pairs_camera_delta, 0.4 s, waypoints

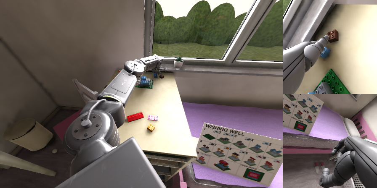R 571 479 79, 0 75 66, 73 -45 51, 22, tips 14 15 90, 13 63 92, 5 37 62, -8 34 55, -18 33 50. L 125 -138 837, -14 80 58, -33 51 -79, 24, tips 47 -87 63, 22 -119 84, 4 -129 85, -15 -122 81, -33 -101 74. Base. Head 55 41. Camera 1300, 0 -75 -66

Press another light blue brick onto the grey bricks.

R: position x=+0 y=+0 z=+0 grip=-1 thumb thumb_x=+0 thumb_y=+0 thumb_z=+0 index index_x=+0 index_y=+0 index_z=+0 middle middle_x=+0 middle_y=+0 middle_z=-1 ring ring_x=+0 ring_y=+0 ring_z=-2 little little_x=+0 little_y=+0 little_z=+0 | L: position x=+1 y=+16 z=+2 rotation rx=-0.3 ry=-0.1 rz=+0.1 grip=+1 thumb thumb_x=+0 thumb_y=+0 thumb_z=+0 index index_x=+0 index_y=-2 index_z=-3 middle middle_x=+0 middle_y=+1 middle_z=+1 ring ring_x=+0 ring_y=+0 ring_z=+0 little little_x=-1 little_y=-2 little_z=-3 | base forward=+0 left=+0 turn_left=+0.0
